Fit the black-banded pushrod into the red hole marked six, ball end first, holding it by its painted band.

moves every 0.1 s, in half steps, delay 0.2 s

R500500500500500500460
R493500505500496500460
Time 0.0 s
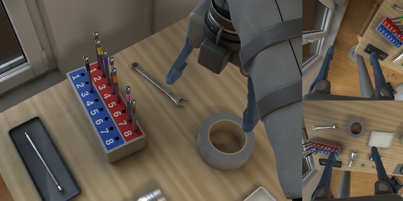C556 R528617329500600500580500440124e537571248 L419620376500600500580500440124e338570360

R482498511500492500460
R454498529500480500500
R425496546500468500500
R402496560500458500460
R391496568500454500460
R388498570500452500460e454508590
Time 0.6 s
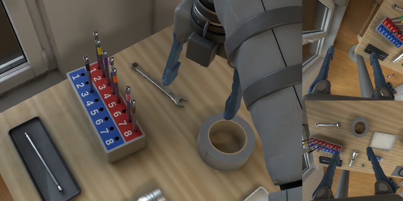C556 R520617334500600500587500450084e534571256 L419620376500600500580500440124e338570360

R388500570500452500460e448512590
R387504570500452500500e442516589
R388508570500452500460e436516588
R388514570502452500476e430522585
R389522568502452500500e425528580
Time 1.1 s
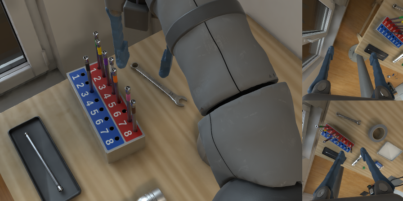C556 R497617348500600499598500482044e523573274 L419620376500600500580500440124e338570360

R398534562502454500500e427536571
R414546552502458500500e433544557
R439550538502466500500e449546538
R464544522502476500500e468542521
R484532509502486500500
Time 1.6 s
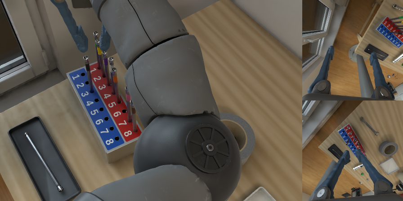C556 R477623361500600499599500515020e509580289 L419620377500600500580500440124e338570360

hold
hold
R500502500500498500500
hold
R500500500
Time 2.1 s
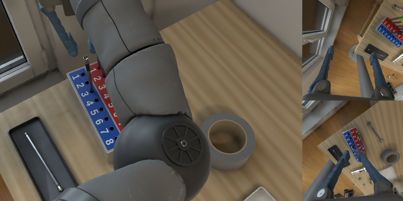C556 R474628363500600500597500524020e507584290 L419620376500600500580500440124e338570360

R500502500
R500510502
R502524502
R502540502
R502552502
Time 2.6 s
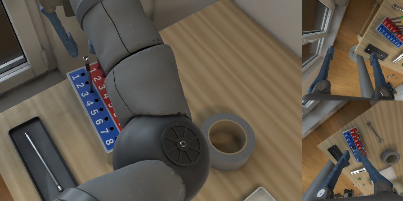C556 R474630364500600500597500524020e507585290 L419620376500600500580500440124e338570360

R500556502
R498556500
R498544500
R498532500
hold
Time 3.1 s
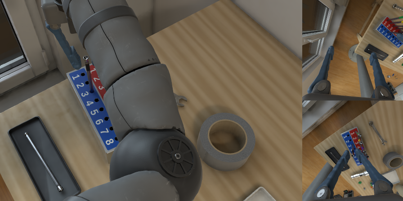C556 R474640364500600500597500524020e506592289 L419620376500600500580500440124e338570360

R500508500
hold
hold
hold
R500500500500500500480
hold
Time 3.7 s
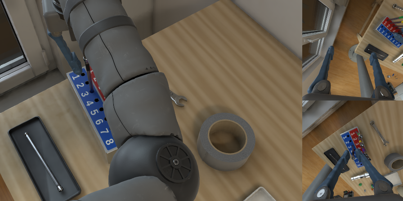C556 R473642364500600500597500524020e506593288 L419620376500600500580500440124e338570360

hold
hold
hold
hold
R500498500
R500490500
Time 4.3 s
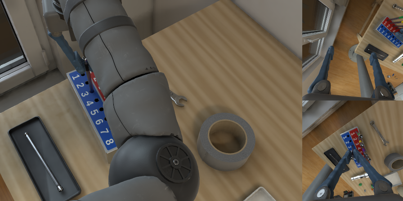C556 R473642364500600500597500524006e506593288 L419620376500600500580500440124e338570360

R500476500
R500454500e503474507
R500436500
R503422496
R510422490500498500500
R527440474500492500500
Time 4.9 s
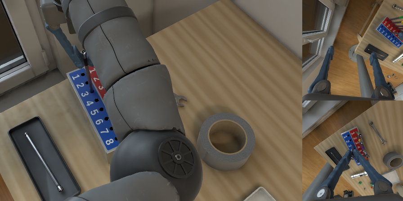C556 R473635364500600500597500524006e507587289 L419620376500600500580500440124e338570360

R540464456498484500500
R552490446498480500500
R554502444498480500500e547514449
R544508457498484500500
R531506471498488500500
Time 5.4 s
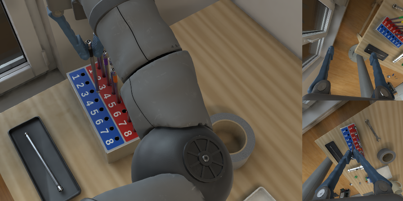C556 R480626357500600501595500532006e515583282 L419620376500600500580500440124e338570360

R517504485
R509502493500498500500
hold
hold
hold
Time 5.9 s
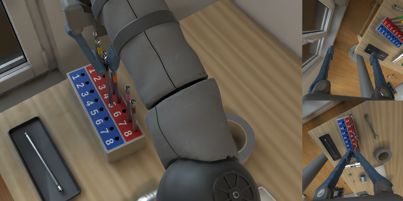C556 R485627352500600500592500538006e518585279 L419620376500600500580500440124e338570360

R510500502
R518502499
R529506499
R531510497
R527514499
R518516499
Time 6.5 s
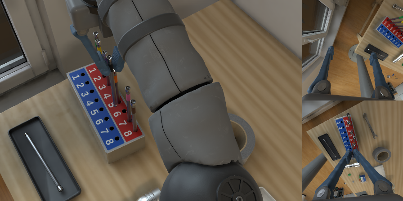C556 R489627352500600500592500538006e519586277 L419620376500600500580500440124e338570360

R510518500
R504518501
R502520500
R500520500
R500514500
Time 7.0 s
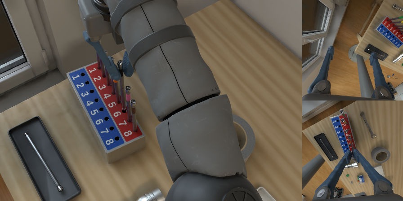C556 R492631351500600500592500538006e520588276 L419620376500600500580500440124e338570360

hold
hold
hold
R500510500
R500520500
R500530500e492528497
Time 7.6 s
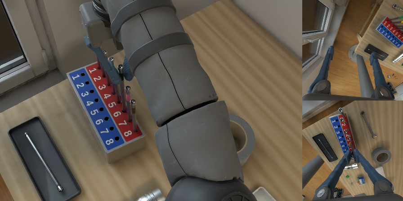C556 R492633351500600500592500538006e520590276 L419620376500600500580500440124e338570360

R500536500
R500536500
R500536500
R500526500
R500520500
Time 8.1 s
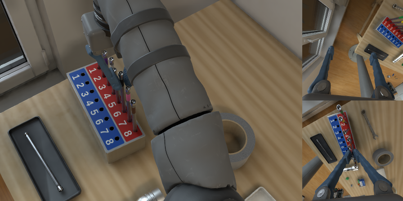C556 R492639351500600500592500538006e518595275 L419620376500600500580500440124e338570360

hold
hold
hold
R500500500500500500521
hold
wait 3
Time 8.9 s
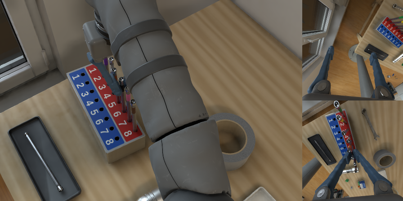C556 R492642351500600500592500538006e518597275 L419620376500600500580500440124e338570360

hold
hold
R500490500
R500474500
R500446500
R500418498
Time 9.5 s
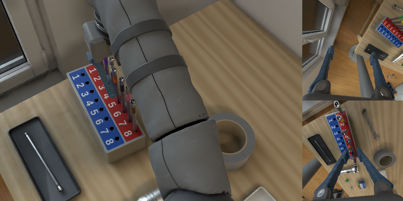C556 R492642351500600500592500538027e518596275 L419620376500600500580500440124e338570360

R496394487e519424505
R490380474e525412498
R483382448e534410481
R480396430
R480424428
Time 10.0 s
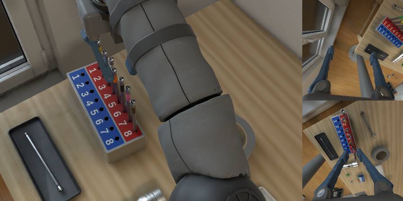C556 R491623349500600501592499538027e522581275 L419620376500600500580500440124e338570360

R484452442
R488476463
hold
hold
hold
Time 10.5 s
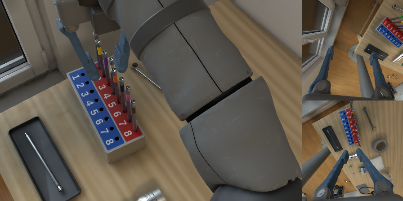C556 R487610337500600501592499538027e528571269 L419620376500600500580500440124e338570360

hold
hold
hold
hold
hold
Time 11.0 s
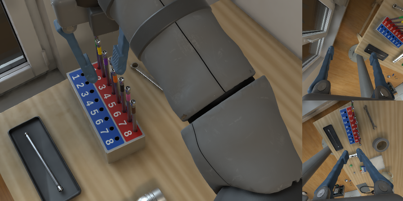C556 R487610337500600500592500538027e528571269 L419620376500600500580500440124e338570360

hold
hold
hold
hold
hold
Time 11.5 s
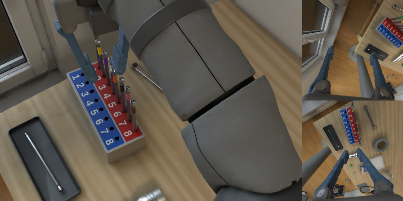C556 R487610337500600500592500538027e528571269 L419620376500600500580500440124e338570360

done
